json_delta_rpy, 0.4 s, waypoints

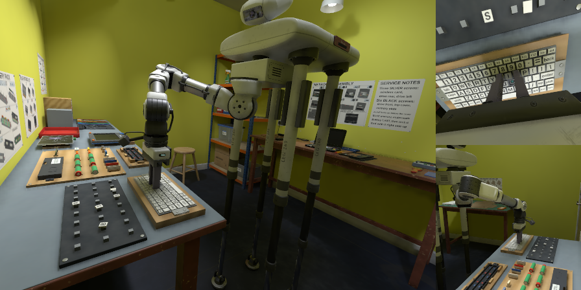R 608 33 28, 1 -3 -100, -1 -100 3, 23. Base. Camera 802 602 284, -59 -78 -21, -81 59 8

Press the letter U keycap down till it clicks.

{"arm": {"position": {"x": 3.9, "y": -3.1, "z": 13.2}, "rotation": {"roll": 2.3, "pitch": 0.5, "yaw": -4.1}, "grip": 0.24}, "base": {"forward": -0.1, "left": -0.1, "turn_left": 0.0}}
